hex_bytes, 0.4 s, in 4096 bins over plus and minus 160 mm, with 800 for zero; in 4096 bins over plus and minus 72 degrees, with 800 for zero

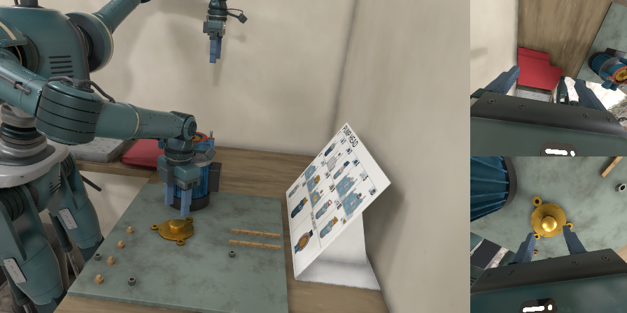R -108 464 790, -1 100 -1, 71 0 -70, 55. L -56 156 1281, 0 100 0, -8 0 -100, 110. Base. Camera 553, 3 38 93, 100 -8 0

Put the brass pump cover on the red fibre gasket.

7FB7FE8BB7FF8077FC7FC800800800800800800000800800800
